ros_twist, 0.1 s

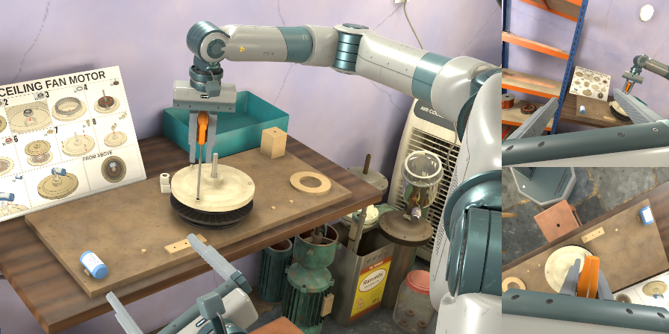R 636 -314 213, 0 0 -100, 92 38 0, 23. L 502 202 307, 77 -63 -8, -55 -72 43, 128. Base. Camera 190 914 920, 23 -85 -48, -95 -31 10

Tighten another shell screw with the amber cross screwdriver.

right_twist: {linear: {x: 0.000, y: 0.000, z: 0.000}, angular: {x: 0.00, y: 0.02, z: -2.14}}
right_gripper: {position: 0.010}
left_twist: {linear: {x: 0.000, y: 0.000, z: 0.000}, angular: {x: 0.00, y: 0.00, z: 0.00}}
left_gripper: {position: 0.128}
cmd_vel: {linear: {x: 0.000, y: 0.000}, angular: {z: 0.00}}
